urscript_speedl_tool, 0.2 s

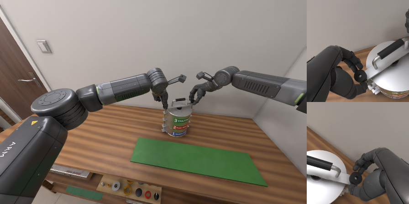R 239 331 515, -24 97 -2, -6 1 100, 30, tips 15 24 124, 24 69 125, 6 69 125, -10 42 59, -22 40 53. L 67 331 474, 24 97 1, 7 -1 -100, 30, tips 16 -24 125, 24 -69 125, 6 -69 125, -10 -41 61, -22 -40 56. Base. Head -1 29. Camera 550, 0 55 83, 100 0 0

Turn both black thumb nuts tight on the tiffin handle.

speedl(in_tool([-0.004, 0.000, 0.004, 0.36, -0.01, -1.36]), a=5) # right
rq_move(173) # right
set_thumb([0.000, 0.000, 0.000]) # right
set_index([0.000, 0.000, 0.000]) # right
set_middle([0.000, 0.007, 0.000]) # right
set_ring([0.000, 0.000, 0.000]) # right
set_little([0.003, -0.002, 0.016]) # right
speedl(in_tool([0.000, 0.000, 0.000, 0.34, 0.01, -1.36]), a=5) # left
rq_move(174) # left
set_thumb([0.000, 0.000, 0.000]) # left
set_index([0.000, 0.000, 0.000]) # left
set_middle([0.000, -0.006, 0.005]) # left
set_ring([0.000, 0.000, 0.005]) # left
set_little([-0.001, 0.000, 0.007]) # left
set_base([0.000, 0.000, 0.00])
set_head([0.00, 0.00])
